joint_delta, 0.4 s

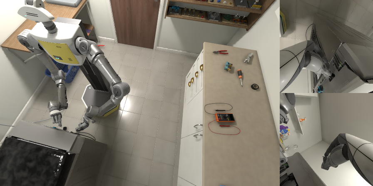R joints 8 -5 -28 86 -41 23 19, 619 100 121, 84 50 -21, -5 45 89, 0, tips 18 41 123, 19 59 124, 7 47 75, -11 44 66. L joints 51 59 -100 98 -44 -20 -59, 619 170 -12, 78 -63 0, 1 0 100, 0, tips 18 -42 122, 19 -60 123, 7 -47 75, -11 -44 67. Torso joints 821. Base. Camera 708 713 1090, -44 -7 -90, -17 99 1

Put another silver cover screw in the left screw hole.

R489492506498524525464500t501502500i500498499m500500501r500500500 Lt500498499i500502499m500500501r500500500 B500500500
